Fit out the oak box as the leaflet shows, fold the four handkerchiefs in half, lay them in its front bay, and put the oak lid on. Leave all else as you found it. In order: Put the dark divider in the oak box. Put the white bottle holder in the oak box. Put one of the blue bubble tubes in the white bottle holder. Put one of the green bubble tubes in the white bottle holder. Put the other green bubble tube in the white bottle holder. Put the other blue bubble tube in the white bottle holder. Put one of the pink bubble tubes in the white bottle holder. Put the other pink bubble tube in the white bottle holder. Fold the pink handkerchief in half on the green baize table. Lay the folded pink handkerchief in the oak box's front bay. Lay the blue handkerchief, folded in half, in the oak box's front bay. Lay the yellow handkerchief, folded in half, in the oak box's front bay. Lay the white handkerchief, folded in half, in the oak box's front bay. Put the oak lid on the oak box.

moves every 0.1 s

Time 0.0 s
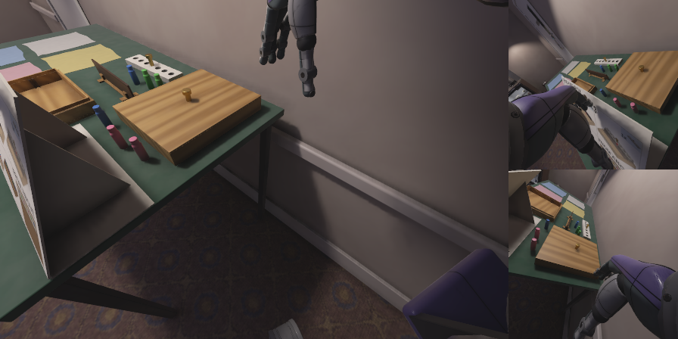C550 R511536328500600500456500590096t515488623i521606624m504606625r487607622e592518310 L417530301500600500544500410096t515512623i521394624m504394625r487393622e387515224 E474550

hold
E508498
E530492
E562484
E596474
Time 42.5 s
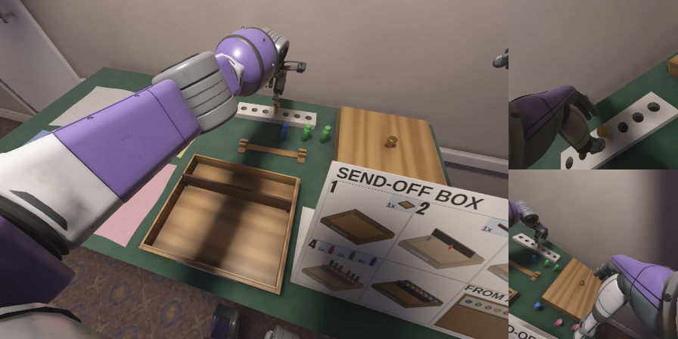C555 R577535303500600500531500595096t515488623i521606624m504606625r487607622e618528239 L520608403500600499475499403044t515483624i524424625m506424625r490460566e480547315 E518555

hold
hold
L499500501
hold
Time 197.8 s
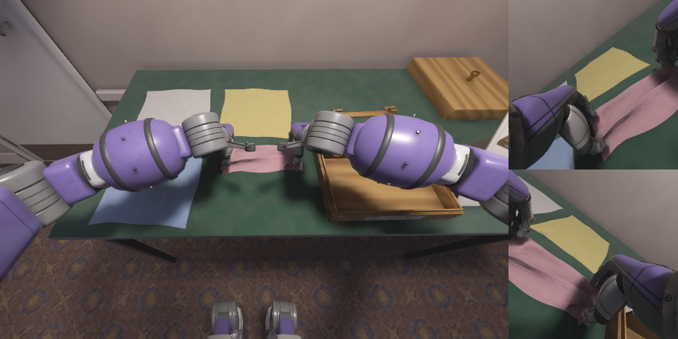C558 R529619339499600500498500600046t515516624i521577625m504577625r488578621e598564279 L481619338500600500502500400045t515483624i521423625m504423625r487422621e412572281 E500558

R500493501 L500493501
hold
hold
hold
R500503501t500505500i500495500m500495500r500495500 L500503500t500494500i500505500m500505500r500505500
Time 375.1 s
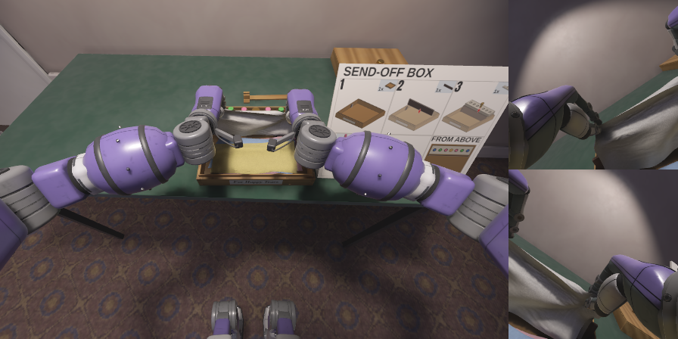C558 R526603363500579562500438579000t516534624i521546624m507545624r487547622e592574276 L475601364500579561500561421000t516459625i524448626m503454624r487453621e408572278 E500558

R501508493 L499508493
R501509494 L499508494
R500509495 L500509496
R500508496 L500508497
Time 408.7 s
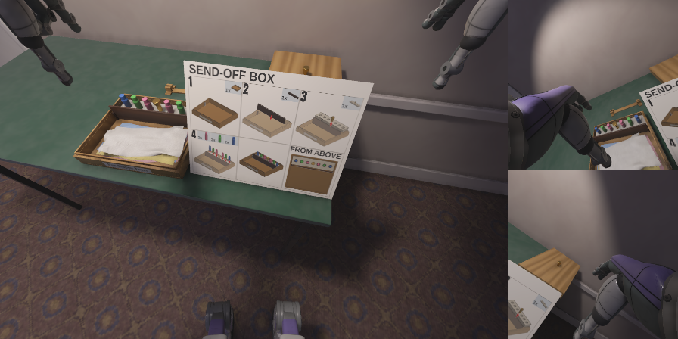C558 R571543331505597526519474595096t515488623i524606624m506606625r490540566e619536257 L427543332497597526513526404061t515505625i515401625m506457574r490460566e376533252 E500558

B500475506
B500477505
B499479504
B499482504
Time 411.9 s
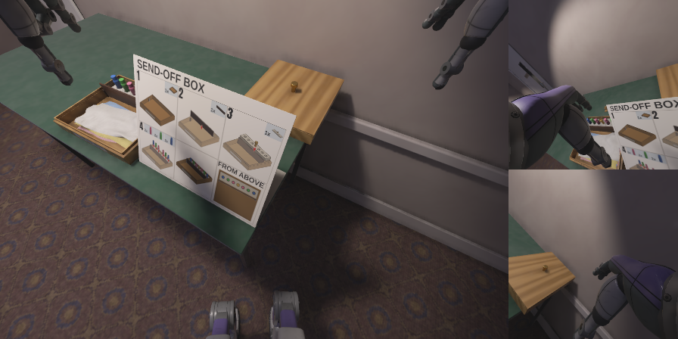C558 R571543331505597526519474595096t515488623i524606624m506606625r490540566e620536256 L427543332497597526513526404061t515505625i515401625m506457574r490460566e376533253 E500558

B505478514
B504482512
B503487509
B502491506
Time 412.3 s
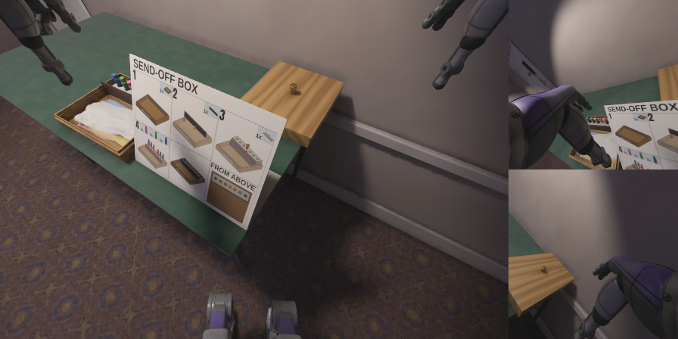C558 R571543331505597526519474595096t515488623i524606624m506606625r490540566e620536257 L427543332497597526513526404061t515505625i515401625m506457574r490460566e377533252 E500558

hold
hold
B501499501
B502497502
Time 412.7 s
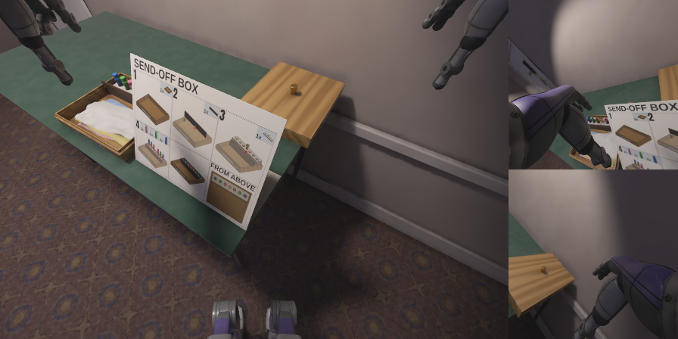C558 R571543331505597526519474595096t515488623i524606624m506606625r490540566e621536257 L427543332497597526514526404061t515505625i515401625m506457574r490460566e378533253 E500558

B503495503
B503494503
B504493504
B504493505
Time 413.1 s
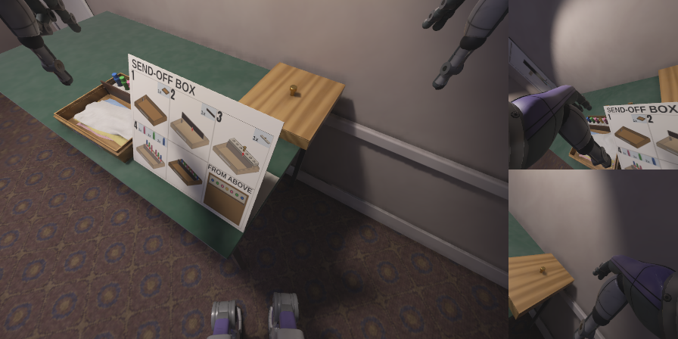C558 R571543331505597526519474595096t515488623i524606624m506606625r490540566e621536257 L427543332497597526513526404061t515505625i515401625m506457574r490460566e377533252 E500558

B505492506
B505491506
B505491506
B505491506
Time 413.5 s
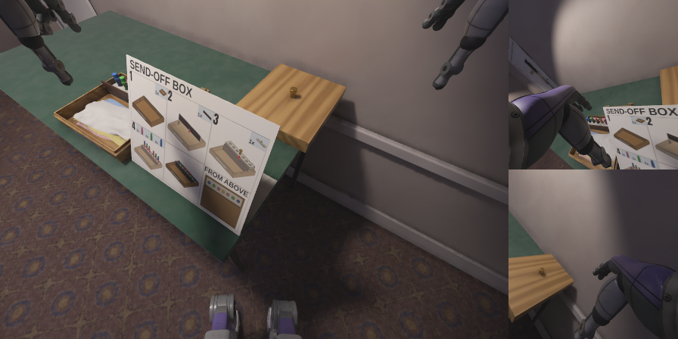C558 R571543331505597526519474595096t515488623i524606624m506606625r490540566e620536257 L427543332497597526513526404061t515505625i515401625m506457574r490460566e377533252 E500558

B505491506
B505492505
B505492505
B505493505
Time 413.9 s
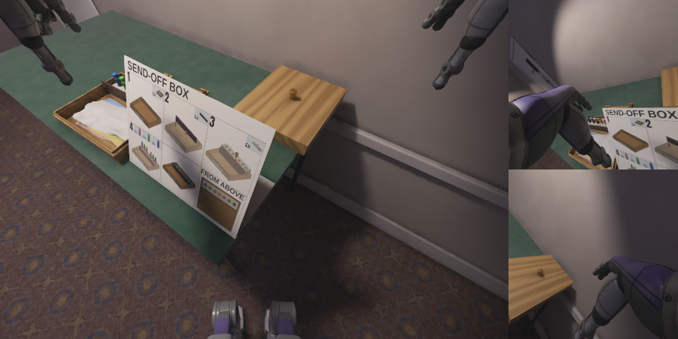C558 R571543331505597526519474595096t515488623i524606624m506606625r490540566e621536257 L427543332497597526513526404061t515505625i515401625m506457574r490460566e377533252 E500558

B504494504
B503495503
B502496502
B501498502
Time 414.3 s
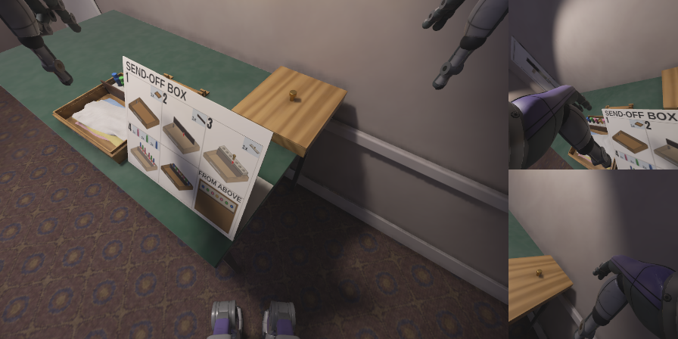C558 R571543331505597526519474595096t515488623i524606624m506606625r490540566e621536257 L427543332497597526513526404061t515505625i515401625m506457574r490460566e377533252 E500558

hold
hold
hold
hold
hold
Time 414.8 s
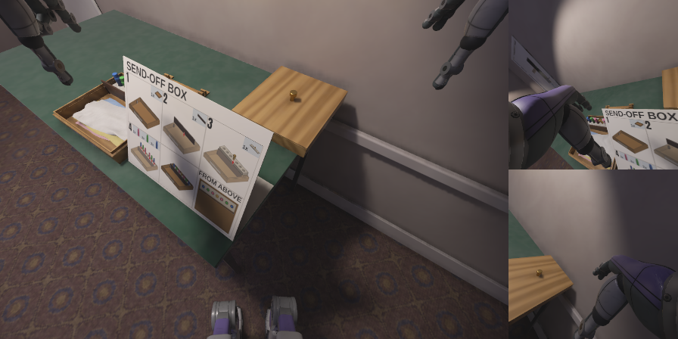C558 R571543331505597526519474595096t515488623i524606624m506606625r490540566e621536257 L427543332497597526513526404061t515505625i515401625m506457574r490460566e377533252 E500558

hold
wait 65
R497503505500499500500t500509502i500493502m500497500
R494506511499497500500t500514501i500487501m500491500
R489511518498496500500t500516501i500485501m500488500
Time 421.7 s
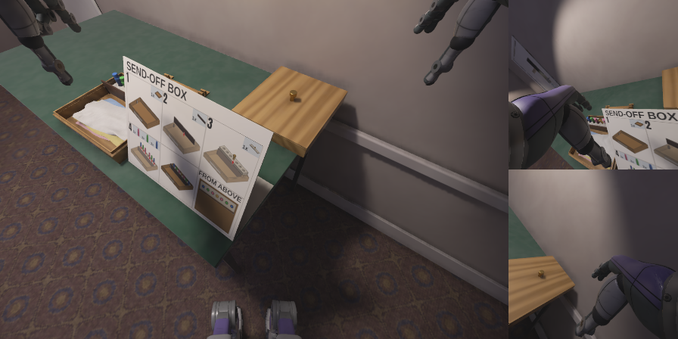C558 R569545334504597525516475595084t515498624i524596626m506600625r490540566e620537259 L427543332497597526513526404061t515505625i515401625m506457574r490460566e377533252 E500558

R486514523497495500500t500512500i500489500m500488500
R482518529497493500500t500512500i500490500m500488500
R480520534497492500500t500511500i500489500m500488500
R479521537497492500500t500505500i500491500m500488500
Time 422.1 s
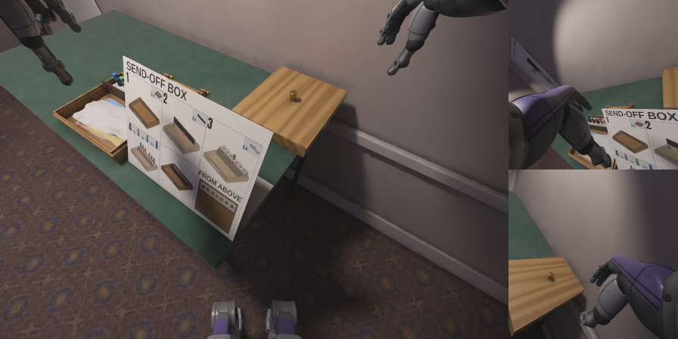C558 R562551345502598521508479597059t515511624i524584626m506586625r490540566e614542269 L427543332497597526513526404061t515505625i515401625m506457574r490460566e377533252 E500558

R478522537497491500500t500504500i500496500m500495500
R477523538497491499500t500499500m500499500
R478522538497491499500t500506500i500497500m500498500r500500499
R477522539497491500500t500501500i500499500r500499500e475506525
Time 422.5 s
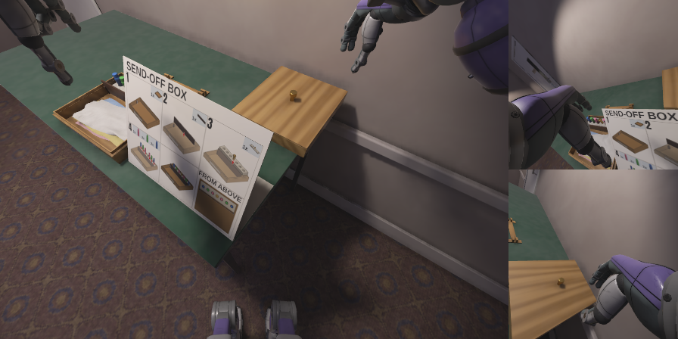C558 R553561360501599515495485599051t515514624i524579626m506581625r490540566e604547281 L427543332497597526513526404061t515505625i515401625m506457574r490460566e377533252 E500558

R478522538497492500500t500504500i500497500r500500499
R477522538497491500500t500499500i500501500r500500501
R478522537498491500500
R479522536498492500500i500501500
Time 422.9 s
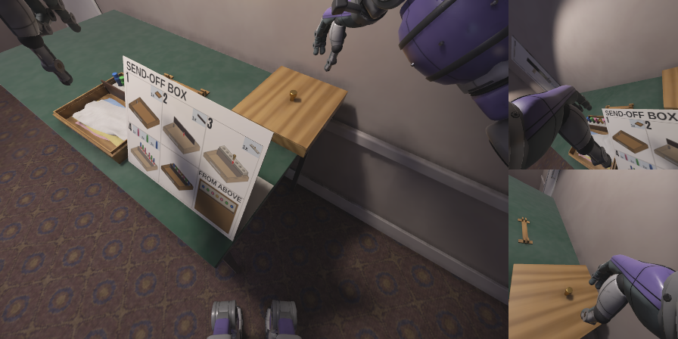C558 R542571378499600510481490598048t515516624i524578626m506578625r490540566e592549291 L427543332497597526514526404061t515505625i515401625m506457574r490460566e377533252 E500558

R481522533498492500500
R485523528498494500500
R489523523499497500500
R493522518500499501500
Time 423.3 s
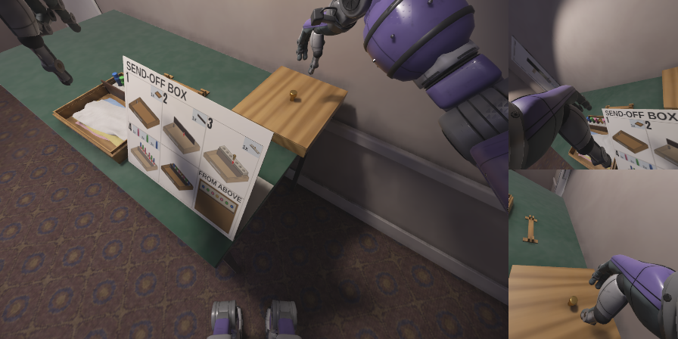C558 R536581389499600506474494596048t515515624i524578626m506578625r490540567e580550298 L427543332497597526513526404061t515505625i515401625m506457574r490460566e377533252 E500558

R494523515
R495525513
R496526512
R497526511
